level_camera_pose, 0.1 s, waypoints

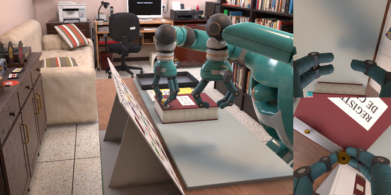R 65 393 1066, 0 100 0, 75 0 -66, 15, tips 0 -16 144, 12 15 146, -12 17 146. L 198 341 850, 1 100 0, -98 1 -18, 27, tips 0 23 129, 12 -21 130, -12 -21 130. Base. Camera 488, 0 34 94, 100 0 0
R516598517500600500575500434015t500500500i500500500m500500500 L550585462501600500402501482027t500500500i500500500m500500500 B500500500

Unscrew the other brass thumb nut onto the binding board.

R516598516500600500598500518001t500524488i500481492m500480492 L550585463500600500402500483027i500499500m500499500
